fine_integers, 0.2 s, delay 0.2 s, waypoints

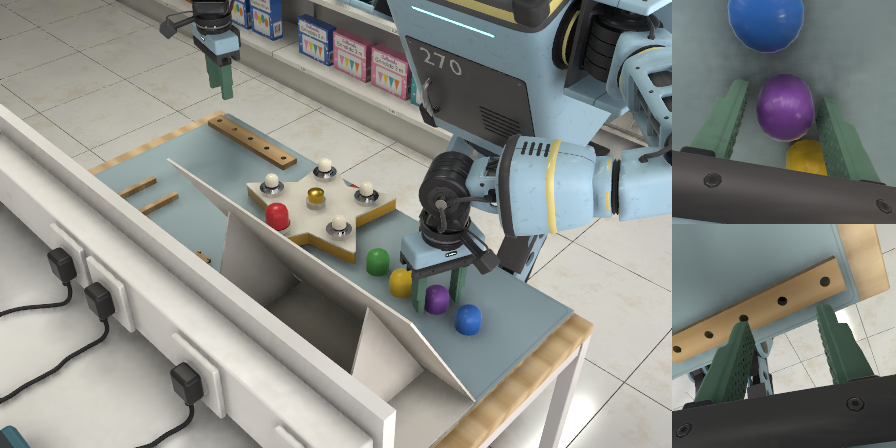R 370 -385 119, 1 1 -100, -23 -97 -1, 47. L 452 230 26, 0 0 -100, 92 -39 0, 51. Base. Camera 1117 694 809, -55 -56 -62, -71 71 -1
36954,-38473,11946,-31136,3614,-82,4693,45156,23014,2566,26141,17354,41,5123,0,0,0

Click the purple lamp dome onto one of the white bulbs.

36935,-38429,11976,-31114,3611,67,4693,45165,23028,2539,26143,17356,41,2423,1,8,7
